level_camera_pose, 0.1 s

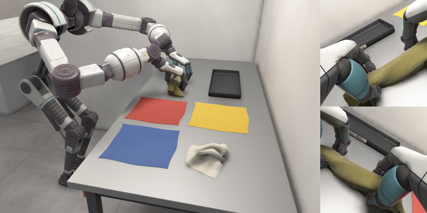R 89 552 1358, 10 99 14, 99 -8 -9, 25, tips 20 35 154, 30 79 155, 6 80 155. L 127 552 1492, 3 98 -18, -94 9 33, 24, tips 21 -35 153, 30 -80 155, 5 -78 154. Base. Camera 1435, 0 44 90, 100 0 0
R522638590510599514599492491025t500500500i500500500m500500500 L532638623503598482406509533024t500500500i500500500m500500500 B500500500

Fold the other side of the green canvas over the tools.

R522638590510599514599491491009t500505499i500499500m500498499 L532638623503598482406509533020t500497500i500504499m500501499
